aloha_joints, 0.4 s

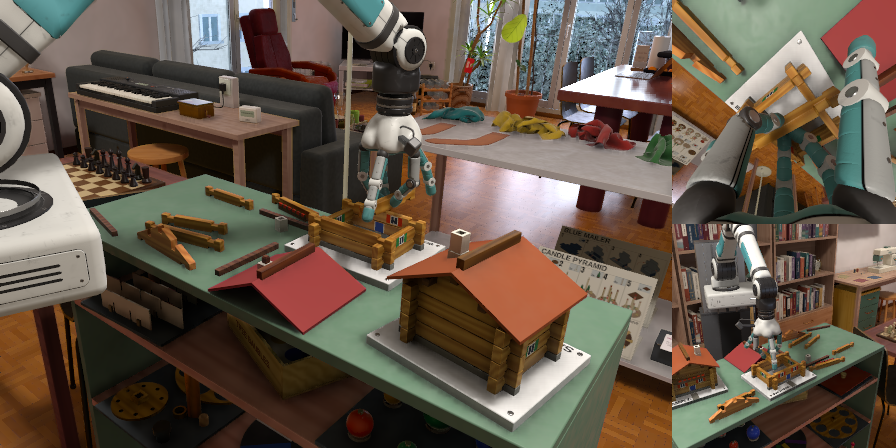R joints -5 39 87 0 54 -102, 660 58 123, 0 0 -100, -30 95 0, 9, tips 0 -13 145, 100 -32 140, 7 10 145, -7 10 145, -90 -29 145. Torso joints 722. Base. Camera 87 -694 470, 49 78 -39, 85 -52 3
[-0.096, 0.681, 1.525, 0.000, 0.935, -1.782, 0.06, 0.000, -0.013, 0.145, 0.100, -0.032, 0.140, 0.007, 0.010, 0.145, -0.007, 0.010, 0.145, -0.090, -0.029, 0.145, 0.722, 0.000, 0.000, 0.000]

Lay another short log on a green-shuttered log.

[-0.069, 0.745, 1.484, -0.006, 0.905, -1.857, 0.00, 0.000, 0.007, 0.132, 0.100, -0.032, 0.140, 0.001, -0.006, 0.135, -0.001, -0.006, 0.135, -0.089, -0.029, 0.146, 0.722, 0.000, 0.000, 0.000]
